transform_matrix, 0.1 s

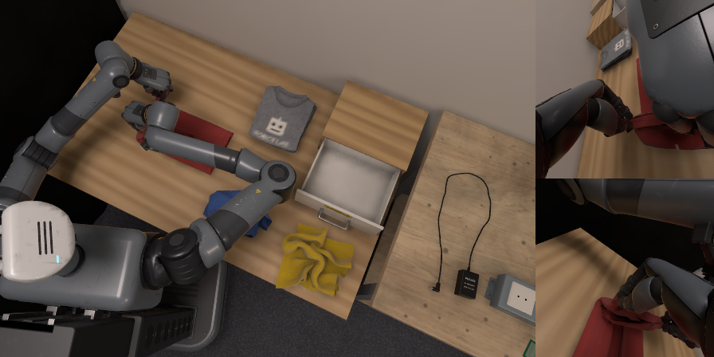R 489 39 118, 5 16 -99, 42 89 16, 0, tips 15 39 124, 24 50 125, 6 52 125, -13 48 121. L 611 -6 115, 9 13 -99, -13 98 12, 0, tips 16 -37 124, 24 -52 125, 6 -51 125, -13 -47 121. Base. Camera 15 -416 1196, 30 3 -95, 10 -100 0
right matrix: -0.908 0.416 0.052 0.489 0.419 0.895 0.157 0.039 0.019 0.164 -0.986 0.118; gripper: 0.000; thumb: 0.015 0.039 0.124; index: 0.024 0.050 0.125; middle: 0.006 0.052 0.125; ring: -0.013 0.048 0.121
left matrix: -0.988 -0.127 0.091 0.611 -0.114 0.984 0.133 -0.006 -0.107 0.121 -0.987 0.115; gripper: 0.000; thumb: 0.016 -0.037 0.124; index: 0.024 -0.052 0.125; middle: 0.006 -0.051 0.125; ring: -0.013 -0.047 0.121
base: 0.000 0.000 0.000

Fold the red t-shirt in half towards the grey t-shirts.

right matrix: -0.908 0.415 0.057 0.478 0.418 0.888 0.192 0.006 0.029 0.198 -0.980 0.117; thumb: 0.021 0.070 0.109; index: 0.022 0.032 0.116; middle: 0.006 0.043 0.121
left matrix: -0.986 -0.129 0.105 0.599 -0.110 0.979 0.169 -0.039 -0.124 0.155 -0.980 0.115; thumb: 0.021 -0.070 0.110; index: 0.022 -0.032 0.116; middle: 0.006 -0.041 0.119; ring: -0.012 -0.047 0.121
